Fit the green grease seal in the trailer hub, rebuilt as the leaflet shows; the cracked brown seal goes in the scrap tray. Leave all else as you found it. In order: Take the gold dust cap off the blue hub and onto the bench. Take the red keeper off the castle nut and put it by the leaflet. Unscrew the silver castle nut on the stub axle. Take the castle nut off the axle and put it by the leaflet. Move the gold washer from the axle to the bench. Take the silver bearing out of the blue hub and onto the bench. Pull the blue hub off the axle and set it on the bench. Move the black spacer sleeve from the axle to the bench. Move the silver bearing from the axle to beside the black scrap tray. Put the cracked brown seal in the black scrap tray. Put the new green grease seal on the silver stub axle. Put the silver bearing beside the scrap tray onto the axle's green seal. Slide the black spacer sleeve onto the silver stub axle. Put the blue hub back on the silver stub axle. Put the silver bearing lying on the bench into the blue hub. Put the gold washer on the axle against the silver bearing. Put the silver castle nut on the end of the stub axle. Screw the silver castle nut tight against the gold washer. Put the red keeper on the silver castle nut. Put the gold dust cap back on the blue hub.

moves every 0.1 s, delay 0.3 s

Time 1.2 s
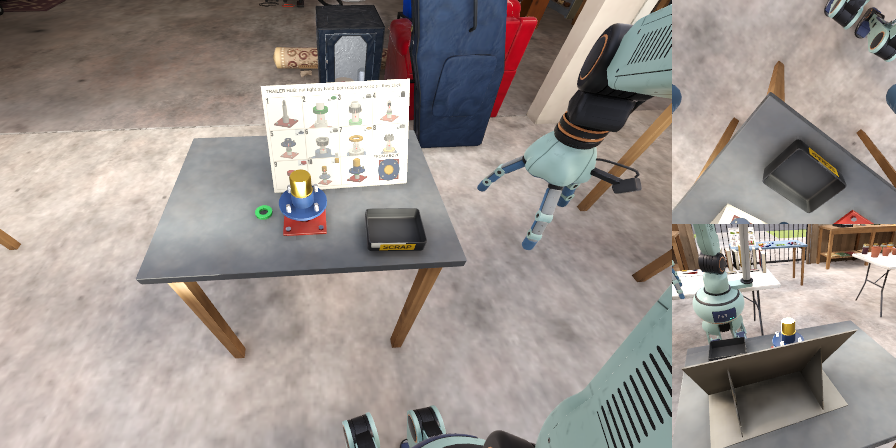C550 R585600344500600499403499477142t500418647i571541647m429541647e552509268

hold
B502502499
B507507496
B515513491
B523520487
B529525483
B533529481
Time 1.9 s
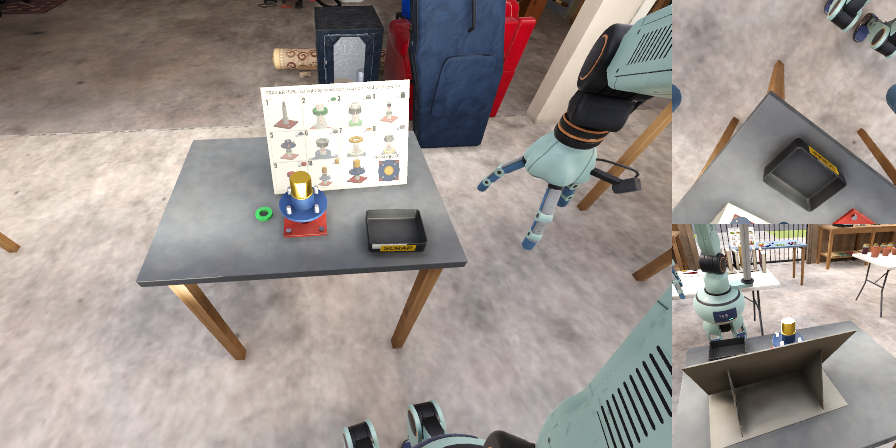C550 R585600344499600500403499477142t500418647i571541647m429541647e551510268

B537532479
B539534477
B539533477
B537532478
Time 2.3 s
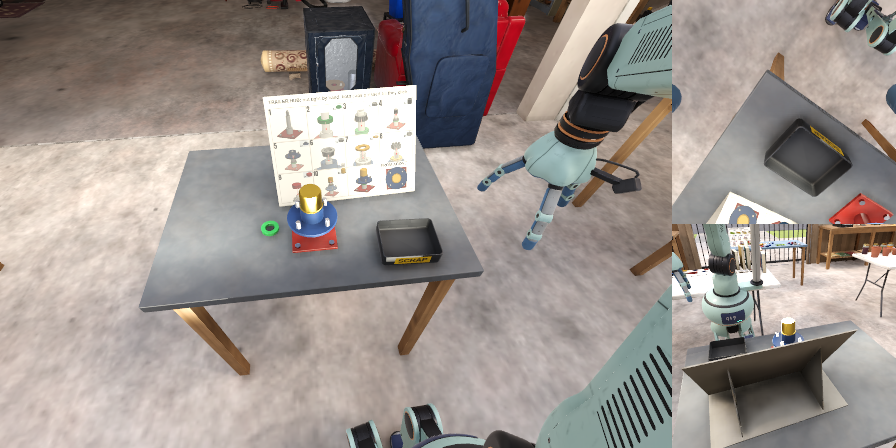C550 R585600344499600500403499477142t500418647i571541647m429541647e551510268

B533529480
B529526483
B523521486
B517515490
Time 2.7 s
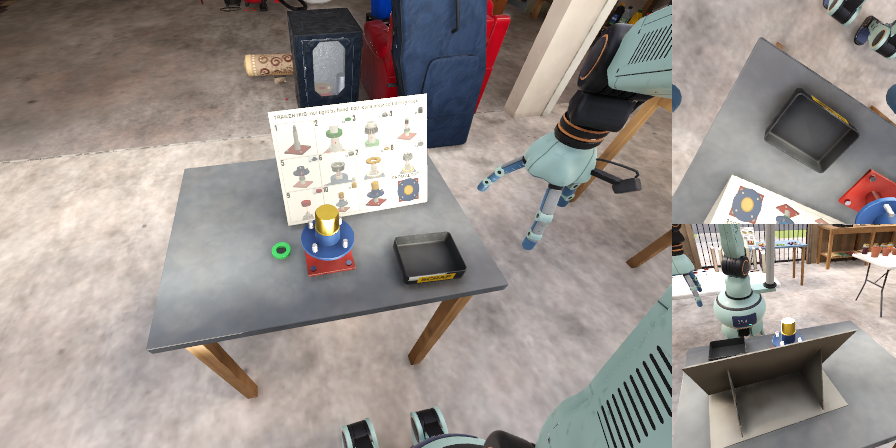C550 R585600343500600499403499477142t500418647i571541647m429541647e552509268

B509508495
hold
hold
hold
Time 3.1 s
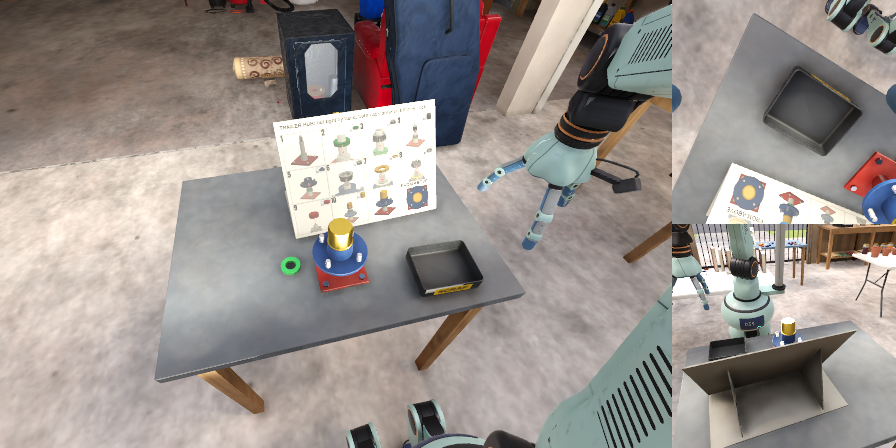C550 R585600343500600499403500477142t500418647i571541647m429541647e553509267

hold
hold
R486502500500501500500t500511500i491495500m509495500
R471503501t500512500i490494500m510494500
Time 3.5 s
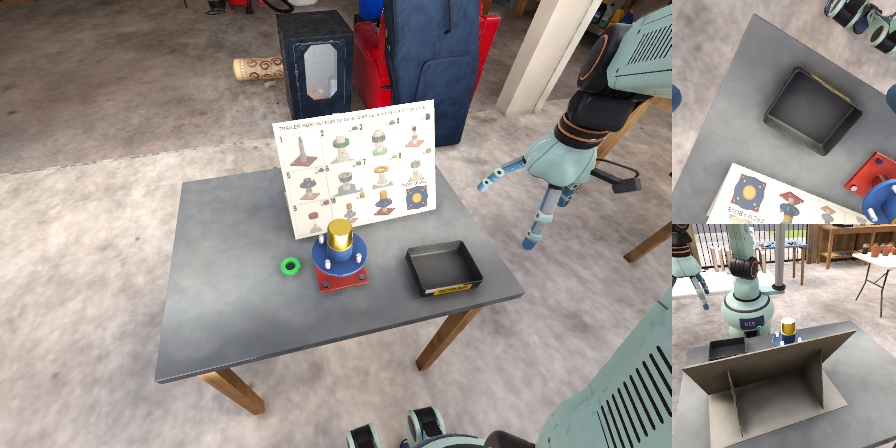C550 R585600343500600499403499477142t500418647i571541647m429541647e552509268

R458504502501502500500t500511500i490495500m510495500
R451505501500503500500t500507499i491495499m509495499
R447505501500503500500t500506500i491495500m509495500
R447506502500502501500t500505500i491494500m509494500
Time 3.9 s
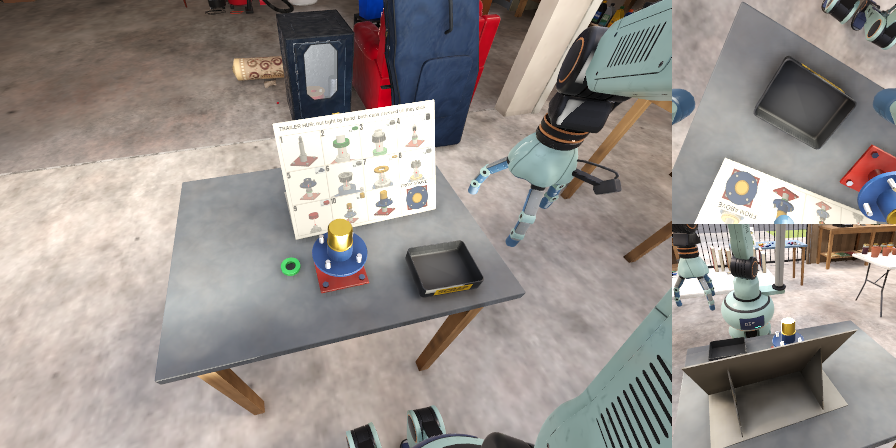C550 R574601344500600500402500478125t500430647i561535647m439535647e550509265

R447506502500502501500t500506500i490494500m510494500
R448505502500503501500t500507500i490494500m510494500
R447505502500503501500t500508500i490495500m510495500
R447506502500503501500t500508500i490494500m510494500
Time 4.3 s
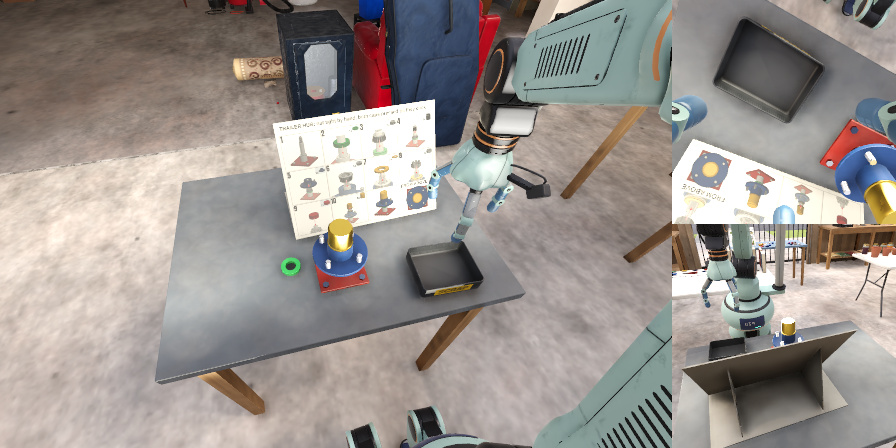C550 R548604344501600500402501483101t500438647i549528647m451528647e547508263

R448506502500503501500t500508500i496498500m504498500
R447505502500502502500t500508500i496497500m504497500
R447505502500502502500t500508500i497498500m503498500
R448506502500503501500t500501500i499499500m501499500
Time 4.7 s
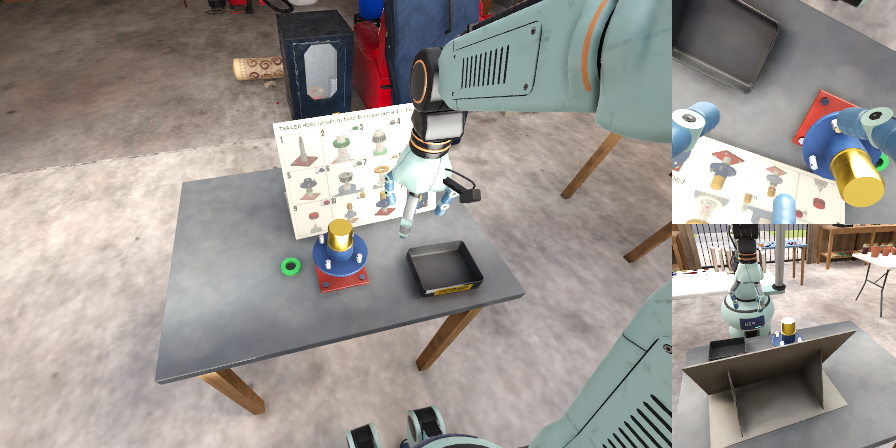C550 R525606345501600500401501487080t500448647i540523647m460523647e545509266

R457505502t500511498i483491496m517491496
R468503501500502501500t500505500i499499500m501499500
R482502501t500505500
hold
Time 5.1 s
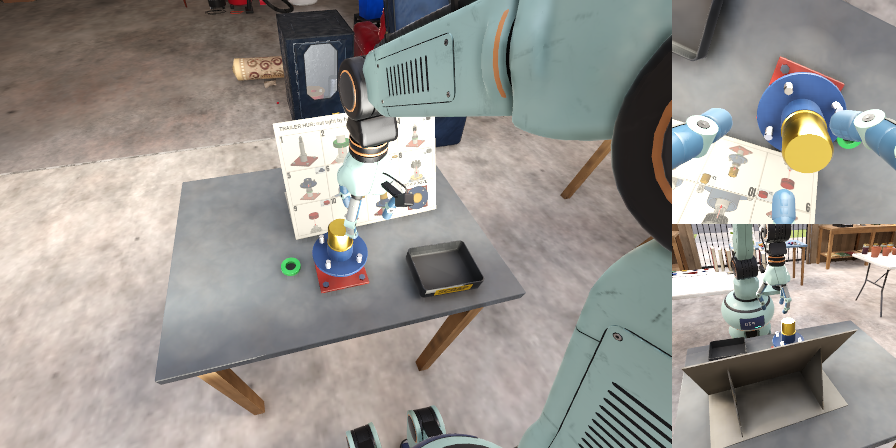C550 R507608345501600500401501490070t500453647i536520647m464520647e540512272

Ri503502500m497502500
hold
hold
hold
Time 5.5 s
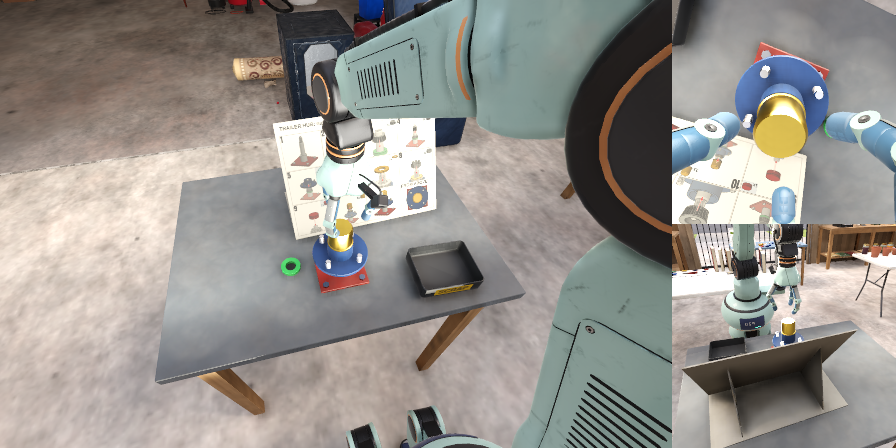C550 R502609346500600500400500491067t500458646i536520647m464520647e538512274

R496509507
R493520513
R494531511
R498537504
R500532500
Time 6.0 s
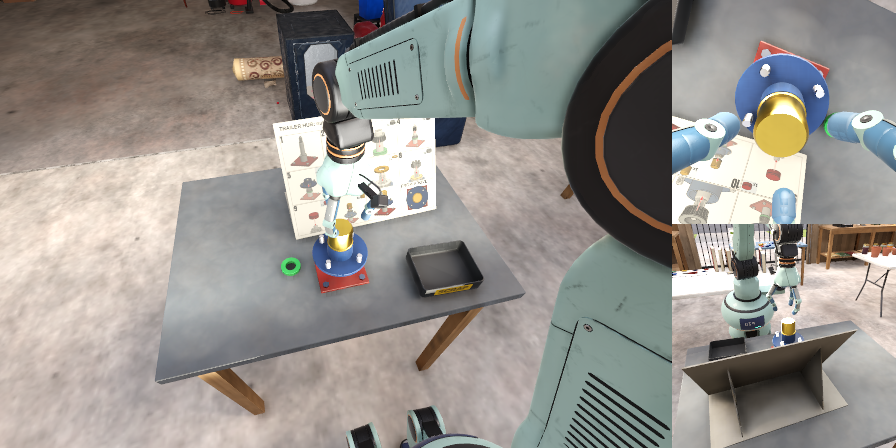C550 R501611348500600500400500491068t500458647i536521646m464521646e536514278

R500521500
R500510500
hold
hold
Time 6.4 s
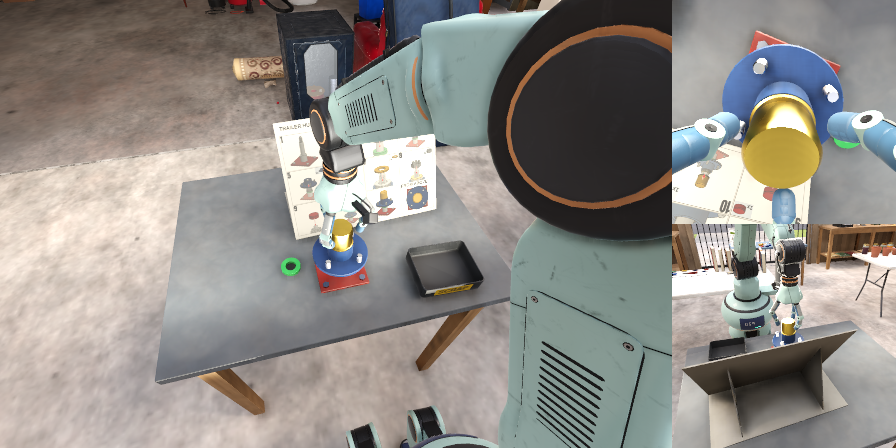C550 R500625349500600499400500491068t500458647i536521646m464521646e534517284

Rt500505500i496498500m504498500
hold
Rt500505500i496498500m504498500
Rt500505500i496498500m504498500
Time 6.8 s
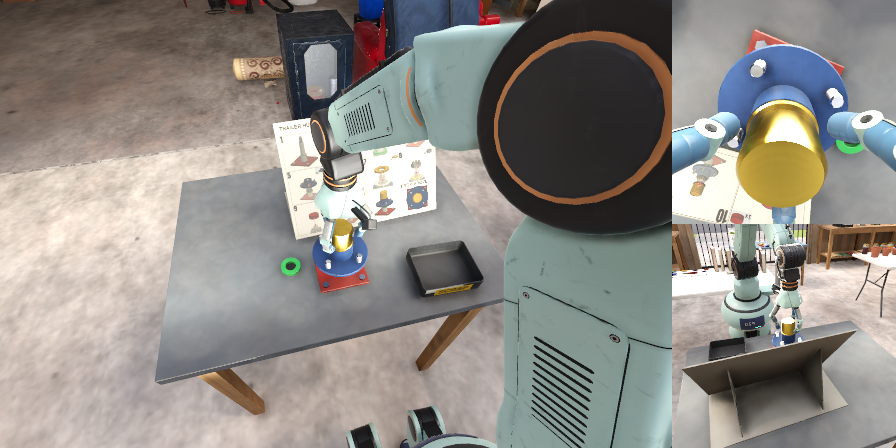C550 R500627349500600500400500491067t500459647i536521646m464521646e534518284

Rt500505500i496498500m504498500
Rt500499500i496498500m504498500
Rt500499500i496498500m504498500
Ri500499500m504498500
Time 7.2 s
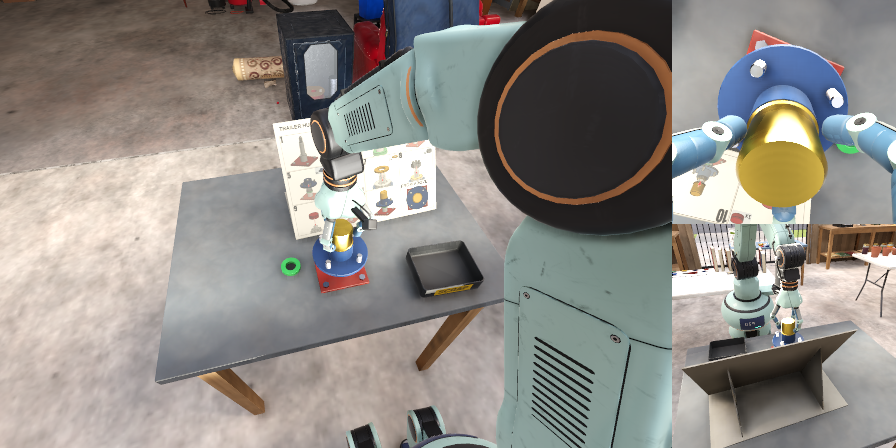C550 R500627349500600500400500491057t500464647i532518646m468518646e534517284

Ri501500500m504498500
Rt500507498i492495497m508495497
Rt500522492i473485487m524486488
Rt500534485i460477475m538478475
Rt500537482i458476470m541476470
hold
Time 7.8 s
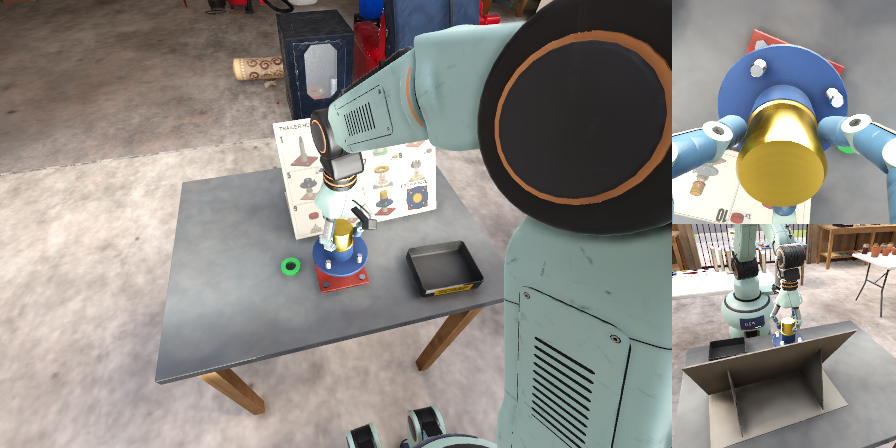C550 R500627349500600500400500491051t500464646i529516646m473516646e534518284

hold
Ri459475471
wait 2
R501493499
R501486499
R500474499
R497467498
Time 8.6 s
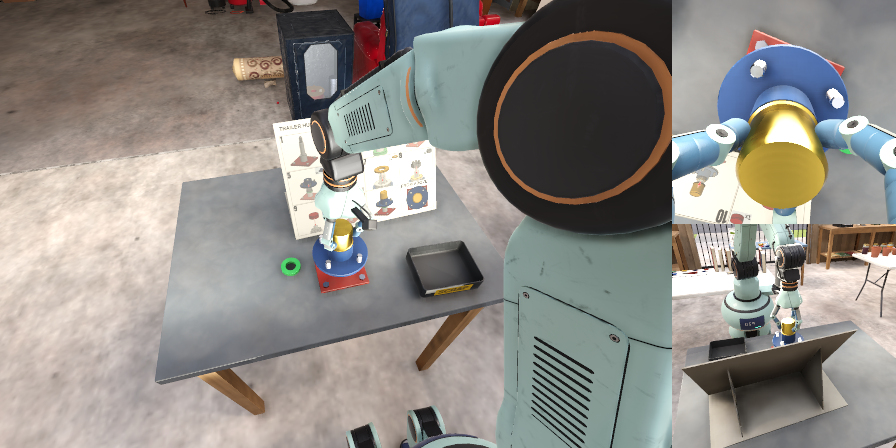C550 R500626349500600500400500491048t500466646i527516646m475515646e534517283

R484472489
R469483479
R459495472
R457505470
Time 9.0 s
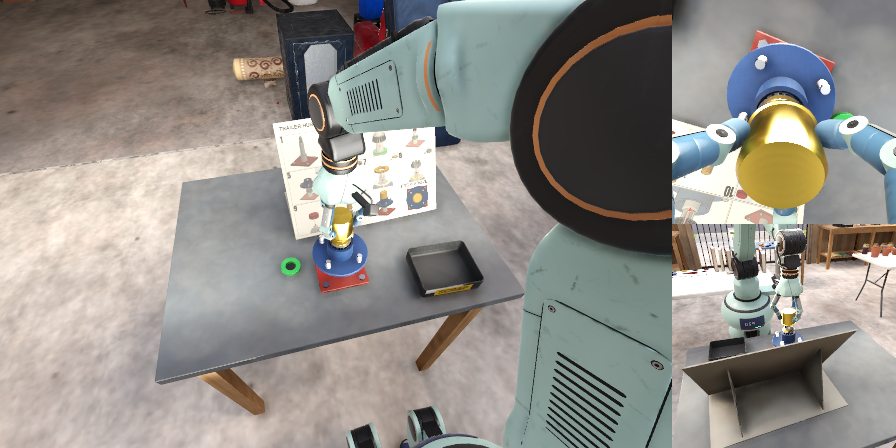C550 R497614347500600500400500491048t500466646i527516646m475515646e535514278

R455510468
R455511468
R455511468
R456514469
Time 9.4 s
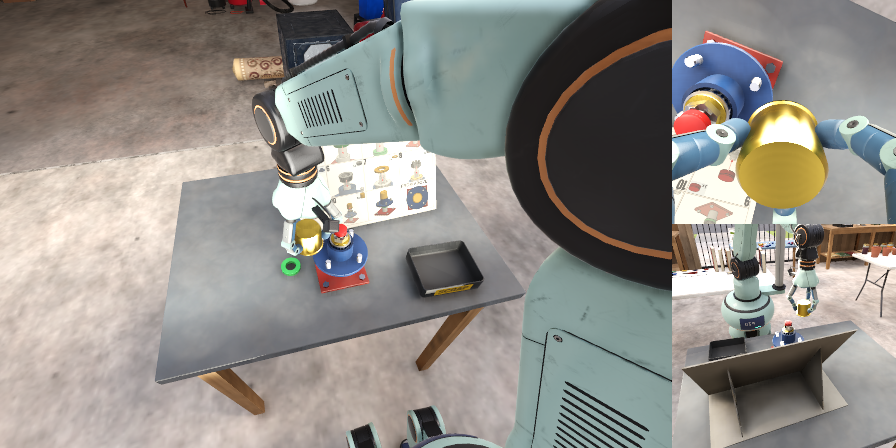C550 R479615334501600500400501491048t500466646i527516646m475515646e531514275

R463525474
R472537481
R484548489
R495552496
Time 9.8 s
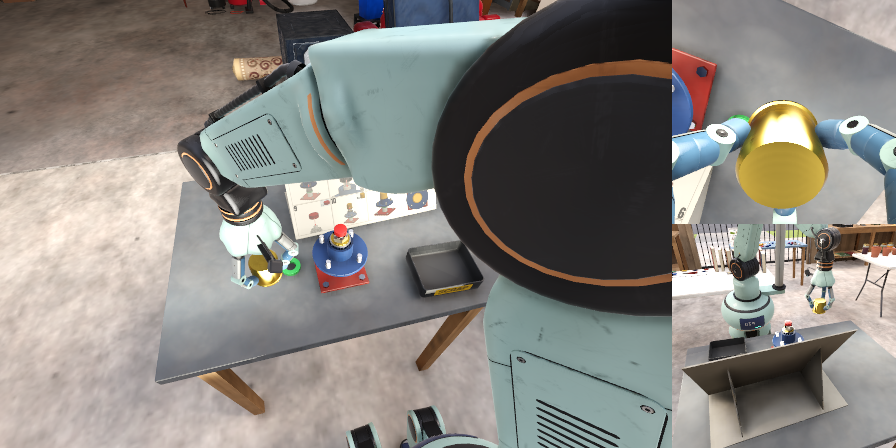C550 R461622321501600500400501491048t500466646i527516646m475515646e522517276

R500547500
R501535501
R501520500500500501500
hold
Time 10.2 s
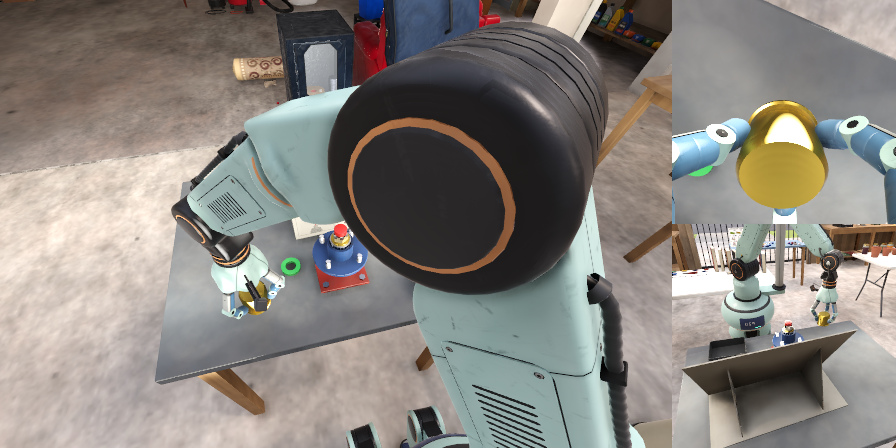C550 R457643318501600500400501491048t500466646i527516646m475515646e513524282

R500500500
hold
hold
hold
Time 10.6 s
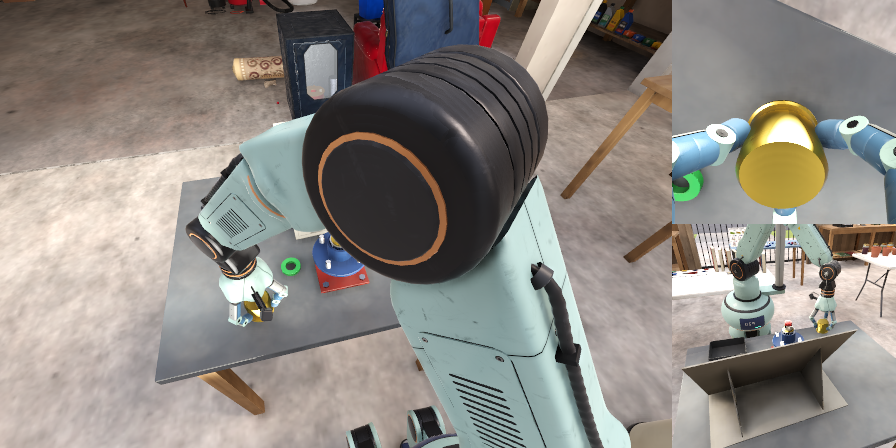C550 R457648318500600500400500491048t500466646i527516646m475515646e511526283

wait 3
R500509500
R500517500
R500518501
R500513501t500528488i468479481m532480480
R500508500t500510497i488492496m512492496
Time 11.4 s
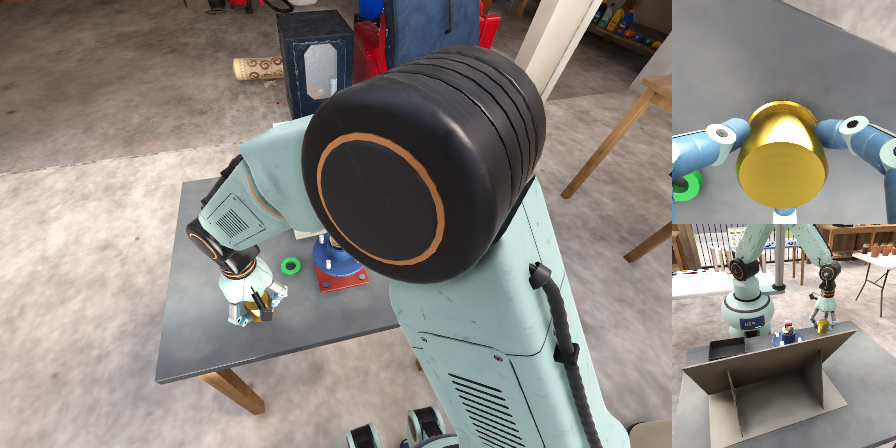C550 R457650318500600500400500491048t500466646i527516646m475515646e509527285

Rt500499500i501500500m499500500
Rt500497500i502502500m498502500
Rt500496500i504502500m496502500
Rt500492500i507504500m491505500
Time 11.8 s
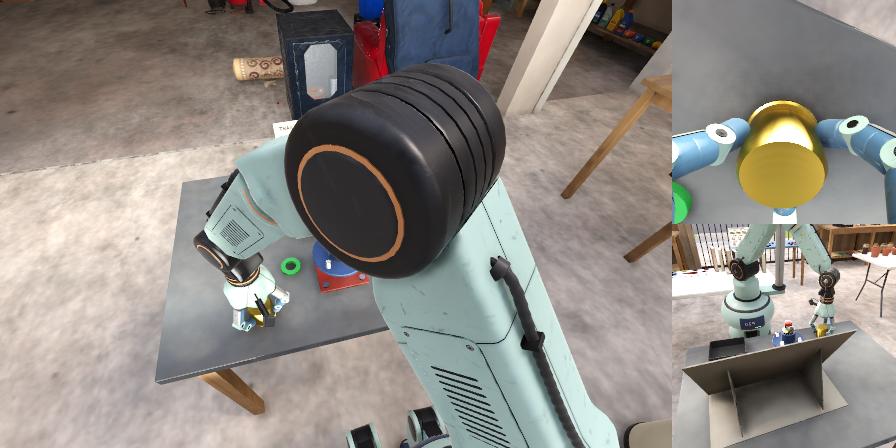C550 R457655318500600500400500491049t500465646i528516646m474515646e508529286

Ri507504500m491505500
Rt500497500i505503500m494503500
R500498500t500501501
R500487500i500500501
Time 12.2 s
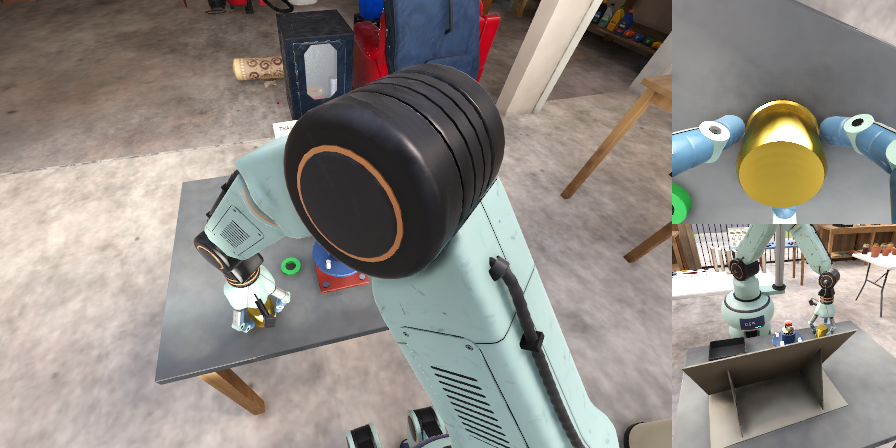C550 R457655318500600500400500491062t500459646i533519646m468519646e508529286

R500473500
R501459500
R502452501
R508451505
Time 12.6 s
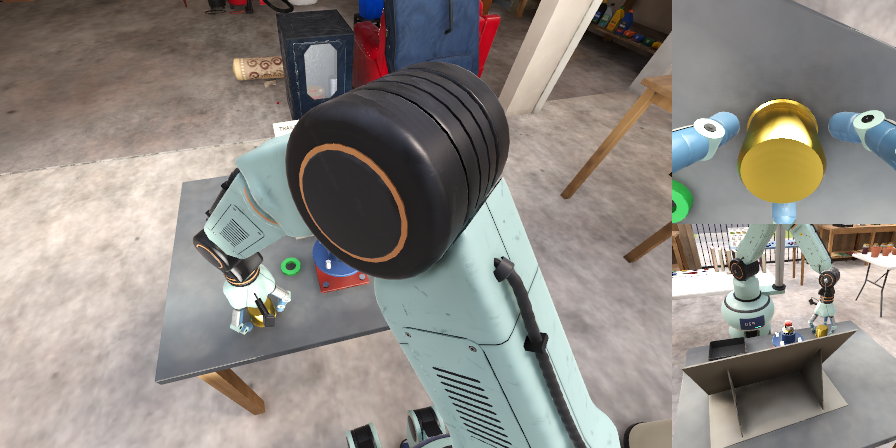C550 R457649318500600500400500491068t500458647i536521647m464521646e510526284

R515456510
R525465518
R534474524
R538483527
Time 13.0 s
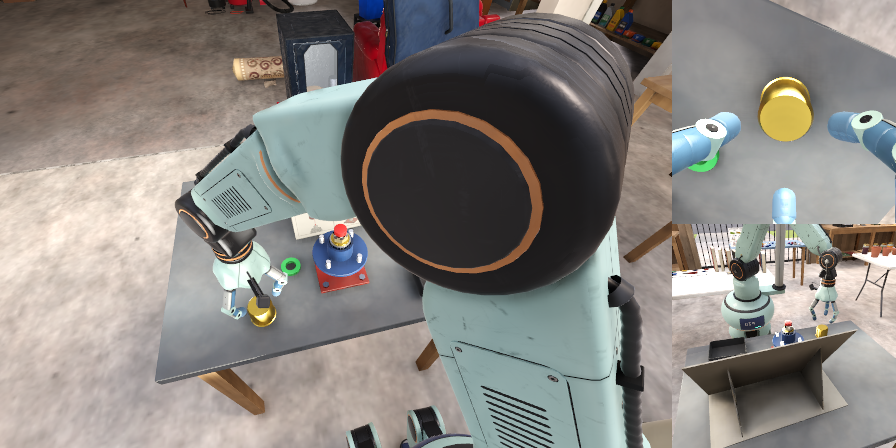C550 R459631320500600500400500491067t500458647i536521647m464521646e520519278

R540488528
R541491528
R542491529
R542491529
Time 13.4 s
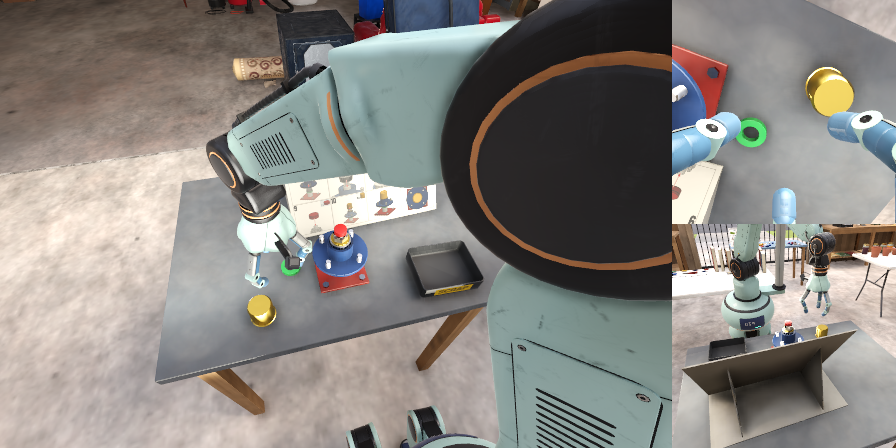C550 R474621330499600499400499491067t500458647i536521647m464521646e529515277

R539491527
R532492523
R524494517
R514497510
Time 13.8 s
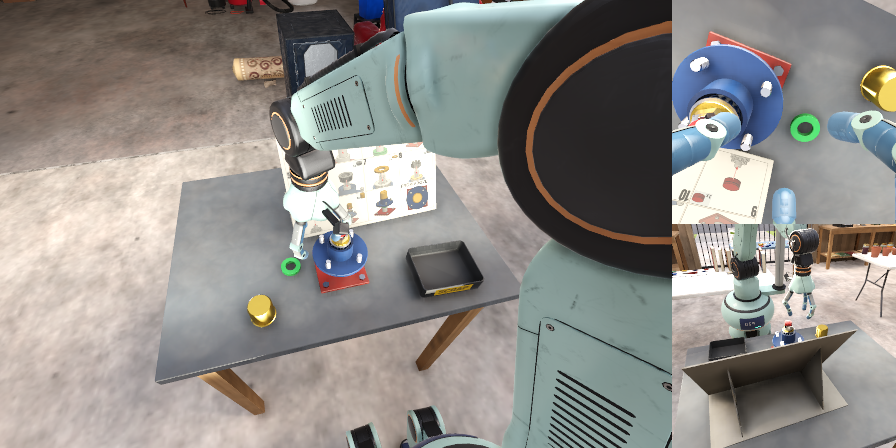C550 R492617343499600499400499491067t500458647i536521647m464521646e535515278

hold
hold
hold
R499510500t500506500i494497500m505497501
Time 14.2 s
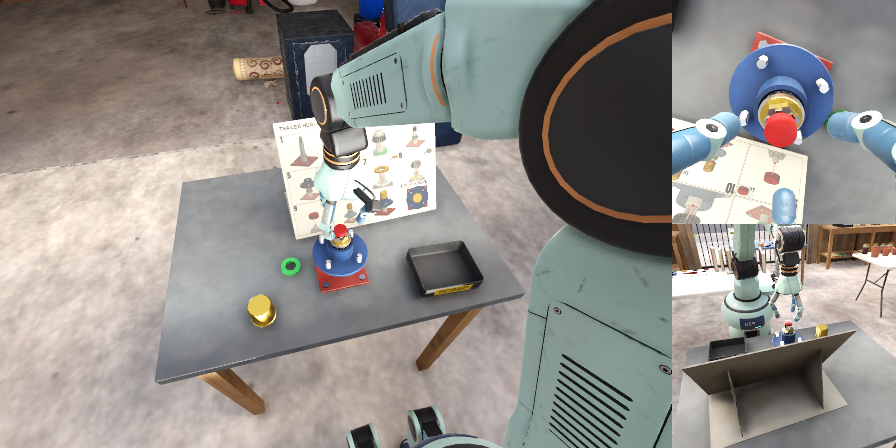C550 R501615349499600499400499491067t500458647i536521647m464521646e536515279

R500519500t500503499i497498499m502499500
R500520500t500510498i488493497m511493498
R500515500t500505500i495497500m504497500
R500509500m504498501
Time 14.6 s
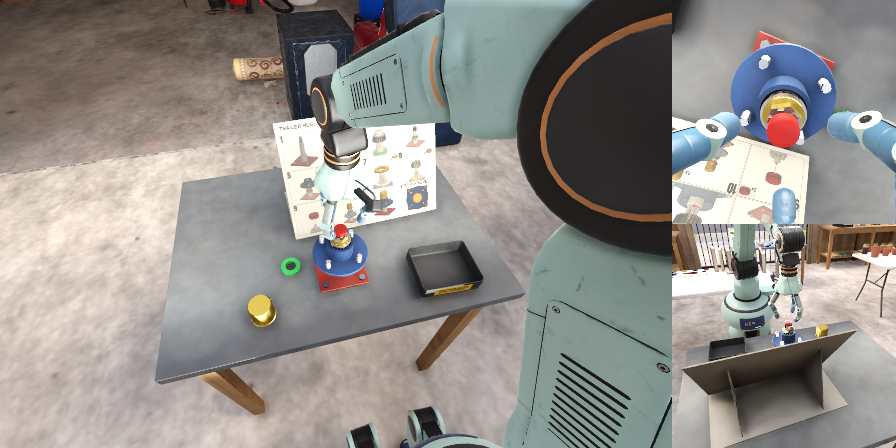C550 R501619349500600499400500491061t500462647i533519647m467519647e536516280

Rt500500501i500500501m500500501
Rt500509497i488493496m512493496
Rt500505500i496498500m504498500
Ri497498501m503498501
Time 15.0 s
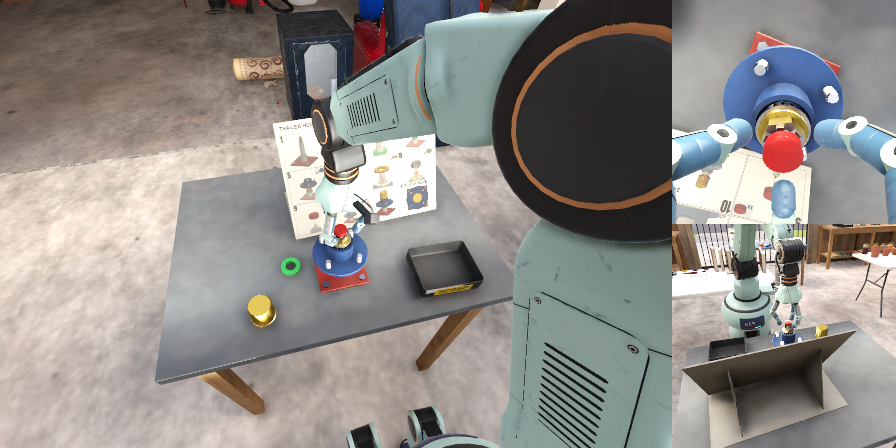C550 R501623349500600499400500491050t500467647i528516647m471517647e535516282

Rt500501502i500500502m501500502
Rt500504501i497498501m503498501
Rt500505500i496497500m505497500
Rt500506500i496497500m505497500
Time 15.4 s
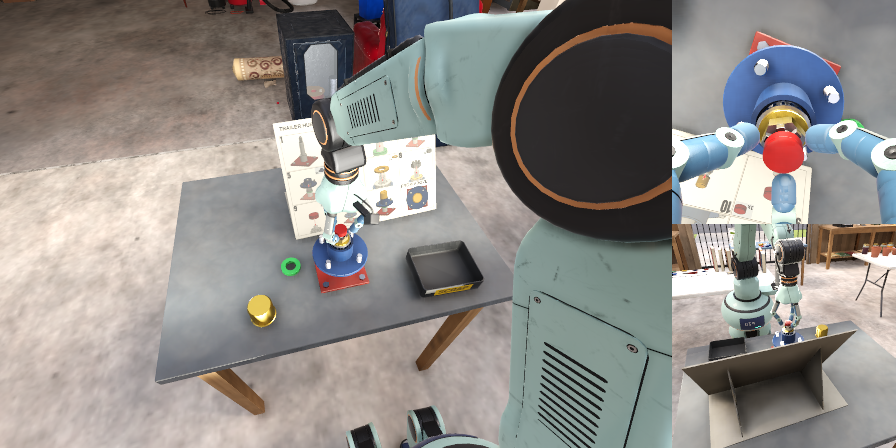C550 R501623349500600500400500491039t500472647i523513647m476514647e535516282

Rt500506500i495497500m505497500
Rt500505500i495498500m505497500
Rt500501500i498499500m505497500
Rt500506497i493496496m507496496
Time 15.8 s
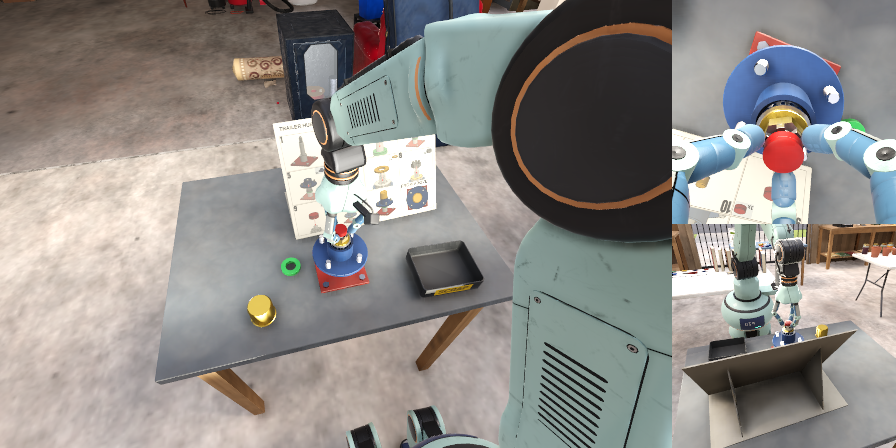C550 R501623349500600500400500491027t500479647i518510647m482510647e535516282

Rt500514493i483490490m517490490
Rt500522488i474485483m525485482
Rt500522488i474485482m526485482
Ri475485483
Rt500521489i475485483
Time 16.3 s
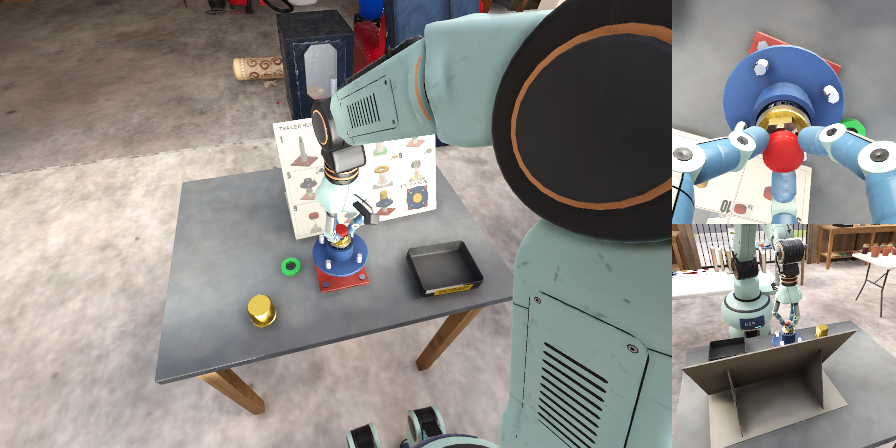C550 R501623349500600500400500491023t500480646i517509646m484509647e535516282

Rm525485483
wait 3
R500498500
hold
hold
R500493500
R501488500
R508484503
R518486508
R533494514
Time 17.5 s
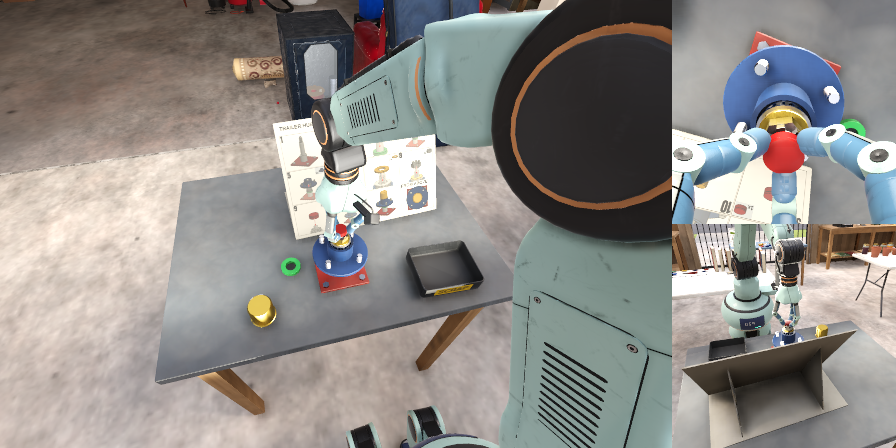C550 R501621349500600500400500491022t500481646i516509646m484509646e535516281

R544503519
R549508522
R550508523
R550508522
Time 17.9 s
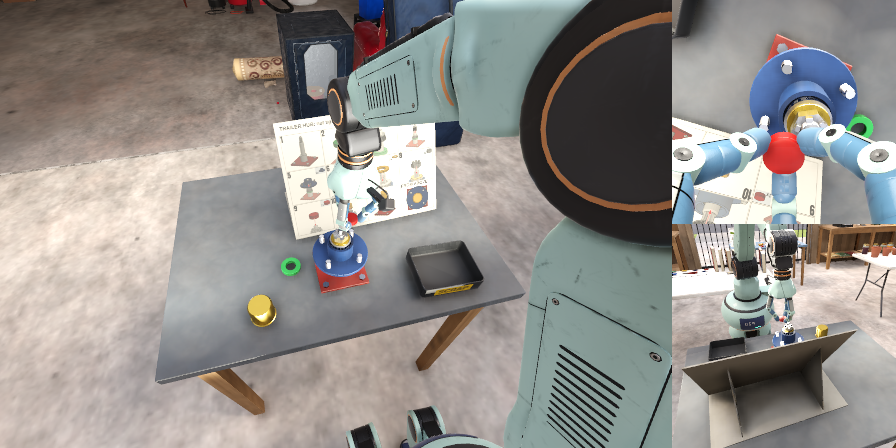C550 R511617354499600499400499491022t500481646i516509646m484509646e539515281

R549508521
R549508522
R550508522501500499500
R550508522
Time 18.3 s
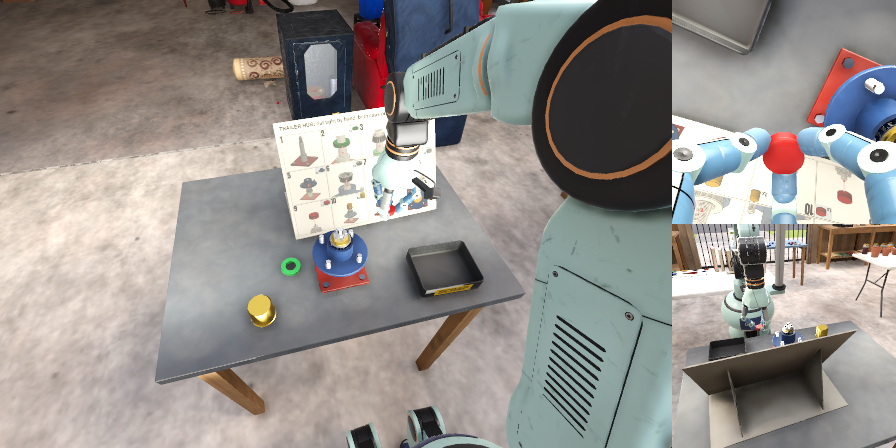C550 R533621364499600499400499491022t500481646i516509646m484509646e544518288

R549508521
R549508521
R548509521
R545517520
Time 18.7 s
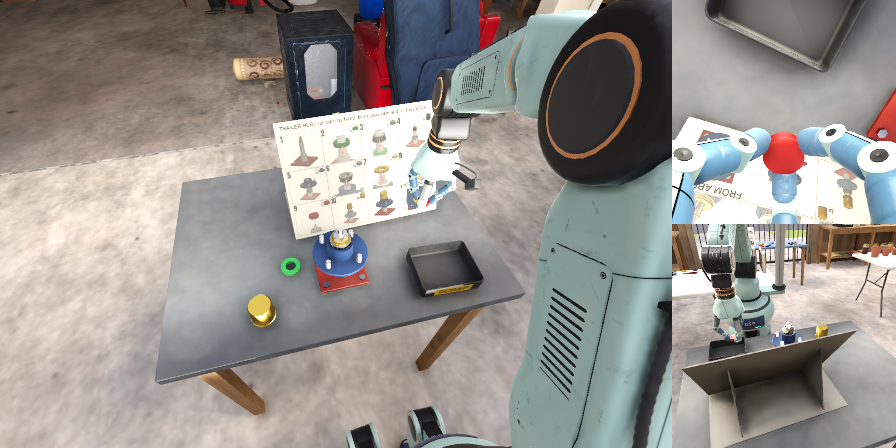C550 R557624375499600499400499491022t500481646i516509646m484509646e551524296

R539527518
R524539511
R509548505
R501544501
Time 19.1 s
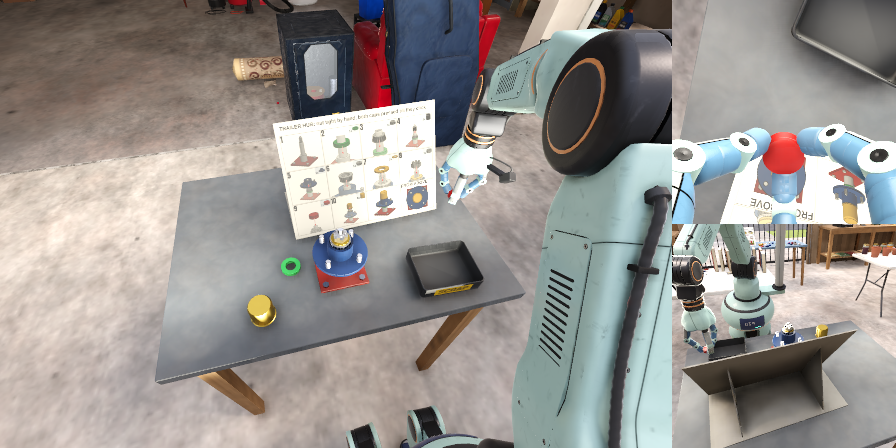C550 R576632383499600499400499491022t500481646i516509646m484509646e559532306

R499535500
R499518500
R499506500
hold
